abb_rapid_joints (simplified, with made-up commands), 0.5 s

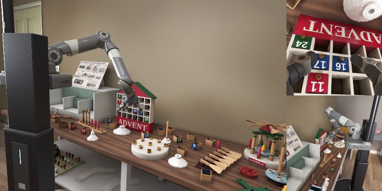R joints 25 65 -48 115 -46 -80 -28, 407 -433 175, 58 -3 -81, 6 100 1, 62, tips 0 -44 176, 30 125 157, 0 41 178, -30 123 159. Torso joints 935. Base. Camera -848 -867 517, 95 28 -16, 29 -96 5
MoveAbsJ [25.0,64.8,-48.0,115.3,-45.9,-80.1,-28.2], v10, fine, tool0;
g_MoveTo 61.7;
Set_thumb [0.0,-43.9,175.6];
Set_index [30.3,124.7,156.8];
Set_middle [0.0,41.1,178.1];
Set_ring [-30.3,122.6,158.9];
Set_torso [935.4];
Set_base [0.0,0.0,0.0];

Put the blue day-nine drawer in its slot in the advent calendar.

MoveAbsJ [30.1,62.5,-51.0,119.3,-44.1,-79.3,-25.8], v200, fine, tool0;
g_MoveTo 60.6;
Set_thumb [0.0,-43.2,175.6];
Set_index [30.3,124.8,156.7];
Set_middle [0.0,40.7,177.4];
Set_ring [-30.3,125.2,156.4];
Set_base [-0.1,0.0,0.0];
